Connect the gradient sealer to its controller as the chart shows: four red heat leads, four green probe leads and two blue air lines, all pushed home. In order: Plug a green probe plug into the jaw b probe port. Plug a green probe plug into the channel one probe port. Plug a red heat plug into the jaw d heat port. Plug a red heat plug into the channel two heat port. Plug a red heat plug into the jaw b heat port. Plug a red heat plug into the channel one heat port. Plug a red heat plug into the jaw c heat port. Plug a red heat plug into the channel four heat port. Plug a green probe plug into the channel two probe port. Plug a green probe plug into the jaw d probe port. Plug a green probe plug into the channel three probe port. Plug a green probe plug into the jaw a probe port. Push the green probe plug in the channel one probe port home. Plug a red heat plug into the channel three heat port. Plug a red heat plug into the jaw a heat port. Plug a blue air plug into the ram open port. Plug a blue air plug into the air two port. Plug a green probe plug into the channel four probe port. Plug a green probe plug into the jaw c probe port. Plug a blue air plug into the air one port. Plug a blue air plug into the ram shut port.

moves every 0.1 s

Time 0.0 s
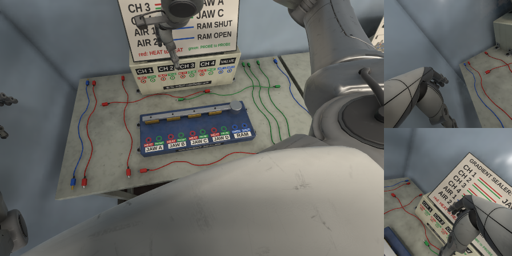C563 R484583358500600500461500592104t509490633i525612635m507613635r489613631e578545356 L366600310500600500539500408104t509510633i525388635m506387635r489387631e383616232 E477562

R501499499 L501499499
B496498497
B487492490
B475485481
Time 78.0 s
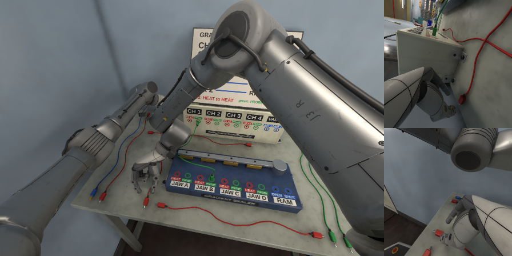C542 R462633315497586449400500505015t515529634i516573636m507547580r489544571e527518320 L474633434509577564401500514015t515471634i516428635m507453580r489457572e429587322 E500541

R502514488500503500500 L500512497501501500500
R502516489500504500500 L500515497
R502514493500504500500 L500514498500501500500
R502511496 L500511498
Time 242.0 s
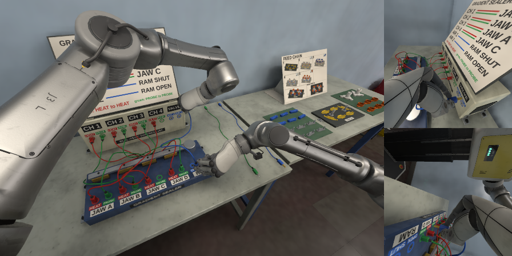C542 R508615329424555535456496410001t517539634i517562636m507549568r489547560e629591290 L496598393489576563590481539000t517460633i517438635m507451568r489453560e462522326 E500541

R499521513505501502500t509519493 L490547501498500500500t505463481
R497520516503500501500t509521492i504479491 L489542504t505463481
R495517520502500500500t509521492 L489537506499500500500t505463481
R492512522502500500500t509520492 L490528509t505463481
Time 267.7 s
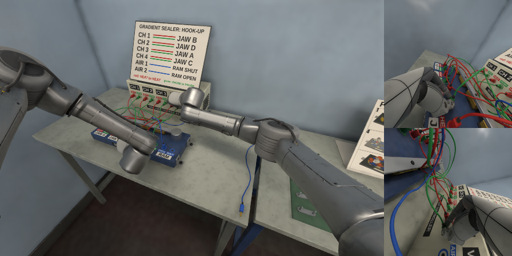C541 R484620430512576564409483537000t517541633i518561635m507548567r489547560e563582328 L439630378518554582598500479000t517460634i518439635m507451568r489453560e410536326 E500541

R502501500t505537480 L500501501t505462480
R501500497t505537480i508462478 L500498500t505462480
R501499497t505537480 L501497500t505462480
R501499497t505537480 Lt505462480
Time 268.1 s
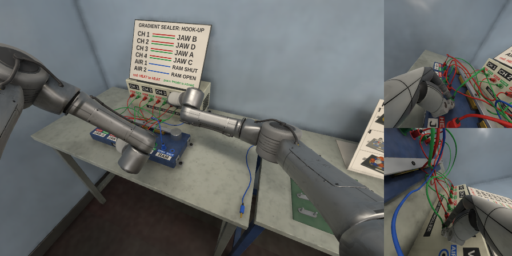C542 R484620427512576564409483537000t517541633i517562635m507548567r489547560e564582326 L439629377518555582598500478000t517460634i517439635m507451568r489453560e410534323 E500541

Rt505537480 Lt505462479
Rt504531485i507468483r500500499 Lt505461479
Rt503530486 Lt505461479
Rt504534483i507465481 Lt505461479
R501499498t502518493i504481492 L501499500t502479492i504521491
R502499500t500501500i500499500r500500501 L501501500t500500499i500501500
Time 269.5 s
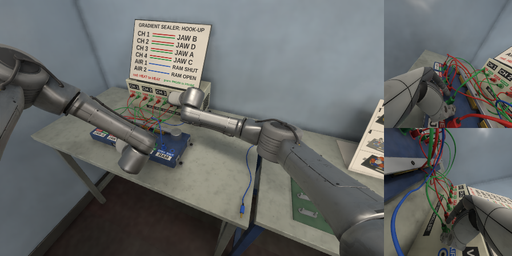C542 R484619427512576564409483537015t515529634i516573635m507547572r489544566e565582325 L439629376518555582598499479014t515471634i517428635m507452572r489456566e410534323 E500541

R501486484m500499508r500499506 L500480490500499499500i500499501m499501508r500501506
R506478478501499500500m500500506 L501470486499497498500
R513470475e530488500 L503463483498494496500m500500505r500500503
R523464476501498500500r500500501 L505458481497491494500
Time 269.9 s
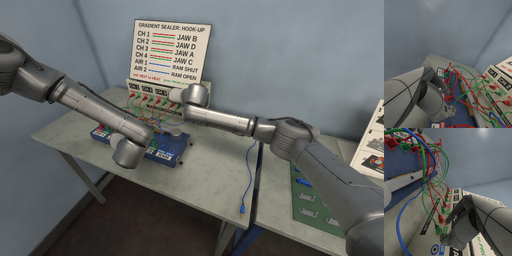C542 R486611419512575565408482536015t515529634i517573636m507547579r489543570e575580325 L439618371516555582598496483015t515471634i517427636m507453578r489456571e407524320 E500541

R530462479502497501500m500500501 L508459482496488492500m500500502
R535465483502497501500 L510464483495486490500
R535470488501497500500 L511470486495486489500
R533474492502496500500 L510475488495486489500e497485492
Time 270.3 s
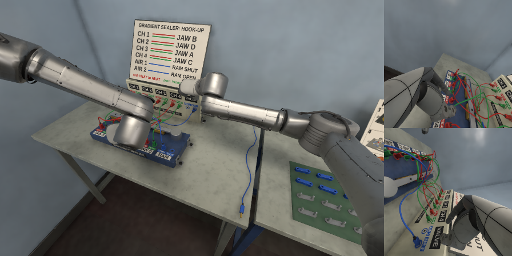C542 R501595412507572569407480530015t515529634i517572636m507547580r489543571e592573323 L442601363508560580598479506015t515471634i517428636m507453580r489457571e403513314 E500541

R530478494502496500500 L510480489494485489500e500489495
R528482495502497501500 L511483490494485489500
R526485496502497501500 L511486491495486489500
R524489497502496500500 L510489492495486489500
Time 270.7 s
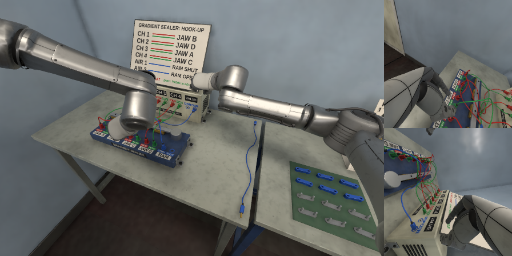C542 R513587410503569572406479525015t515529634i517572636m507547580r489543571e605568319 L446594359501565576589465529015t515471634i517428636m507453580r489457571e403509312 E500541

R521491497502496500500 L510492493494485489500
R520493498502497500500 L511494494494485489500
R518496499502497500500 L511496494495485489500
R516497499502497501500 L511497494495485490500
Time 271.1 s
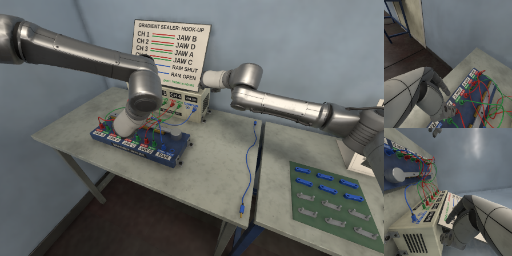C542 R521585410499567574404478519015t515529634i517572636m507547580r489543571e613564315 L450592356495572570573456551015t515471634i517428636m507453580r489457571e402510313 E500541

R514498499501498500500 L512498494495485492500
R512500499500500499500 L514499494495484496500
R511500500499501498500 L515500493495482499500
R512501500498502498500 L517501493495482500500
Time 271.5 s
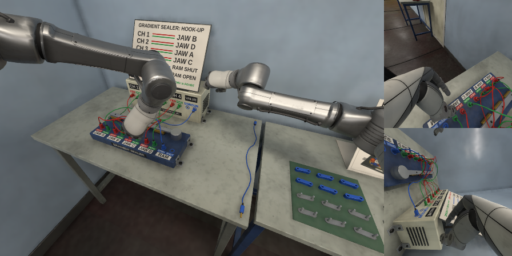C542 R526585410500567574404479519015t515529634i517572636m507547580r489543571e617562312 L456592353482577561555457571015t515471634i517428636m507453580r489457571e408513316 E500541

R512501500498502498500 L518501492495482500500e525506513
R512502500498502499500 L518501492495482500500
R513502500499502499500 L519501491496482500500
R514503500499502498500 L519503491496482500500
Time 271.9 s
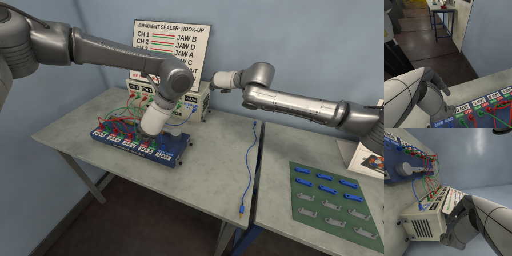C542 R532587411504569572404482522015t515529634i517572636m507547580r489543571e619560311 L464594349466581548533463587015t515471634i517428636m507453580r489457571e418516321 E500541

R514503500498502498500 L520503491495482499500
R515503500498502498500 L521503491495482499500
R515504500498502498500 L522504490495483500500
R516505501498502498500 L523504490495483500500
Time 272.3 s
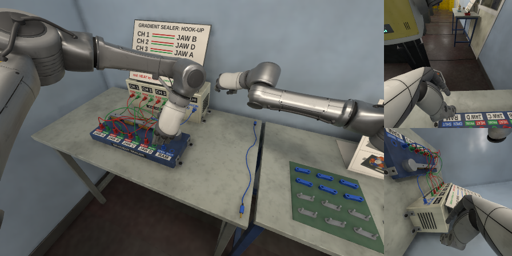C542 R540589411508571570405485526015t515529634i517572636m507547580r489543571e622558309 L473595345455584530508470595015t515471634i517428636m507453580r489457571e426521325 E500541

R517506501 L524505489495482499500
R517506501499501498500 L524506489496482499500
R518507501498502498500 L525506488496482500500
R518508501498502498500 L526507488495482500500
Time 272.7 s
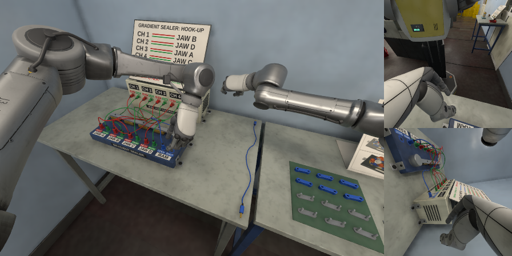C542 R548593412511572568405488528015t515529634i517572636m507547580r489543571e625557307 L484598340449586511481477595015t515471634i517428636m507453580r489457571e433527328 E500541

R519509501498502498500e503494498 L527508487495482499500
R520509501498502498500 L528509487495482499500
R521510501498502498500 L529510486496482499500
R521512502499502498500 L531510485496482499500
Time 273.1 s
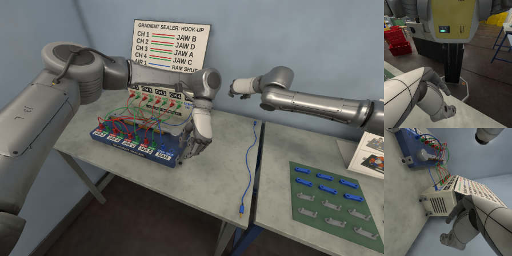C542 R557598413515574566405491531015t515529634i517572636m507547580r489543571e627555304 L498602333449586490456484588015t515471634i517428636m507453580r489457571e439535330 E500541

R522513502499502498500 L533512484495482499500
R523514502498502498500 L534513484495482499500
R525516503 L535514483496482499500
R525517503498501498500 L537515482496482499500
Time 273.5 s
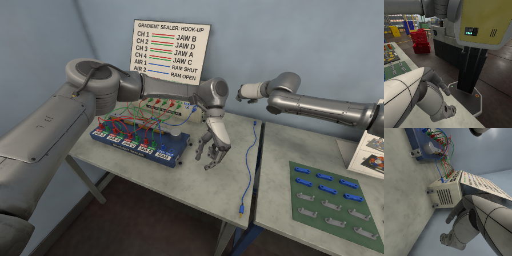C542 R567604415518575564406494533015t515529634i517572636m507547580r489543571e629555302 L511607327454584473436489576015t515471634i517428636m507453580r489457571e445543331 E500541

R526519502498502498500 L538518481495482499500
R527521503499502498500 L540520480495482499500
R528525503499502498500 L541522480496482499500
R528527503499502498500 L541524480497483498500
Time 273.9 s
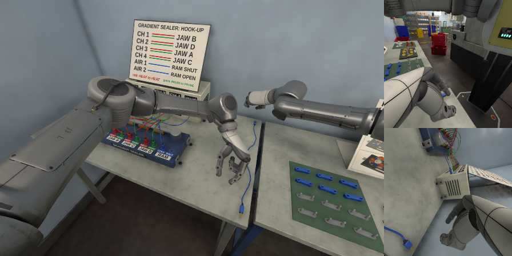C542 R581615417522576561407498536015t515529634i517572636m507547580r489543571e630557301 L532617317464581453416494554015t515471634i517428636m507453580r489457571e452553331 E500541

R525529502499502498500 L538527481497484498500
R522530502499501499500 L534530483497486499500
R518529502499501499500 L527530486498490499500
R512529500 L518529490499493499500
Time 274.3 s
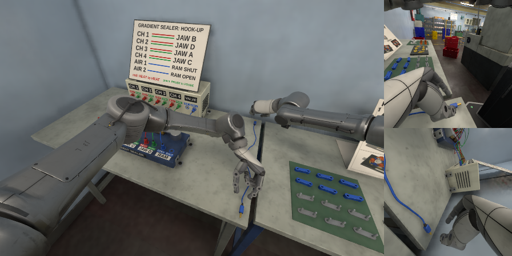C542 R591629418524577560407500538015t515529634i517572636m507547580r489543571e630561301 L547629311474578444408497539015t515471634i517428636m507453580r489457571e458565329 E500541

R505522499 L509522493
hold
R498500498 L499501498
hold
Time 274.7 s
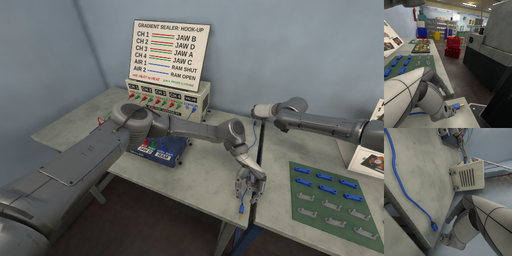C542 R592633419524577560407500538015t515529634i517572636m507547580r489543571e629564301 L548633310475579443407497537015t515471634i517428636m507453580r489457571e460569328 E500541

hold
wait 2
R497498498 L497500499
R496498497
hold
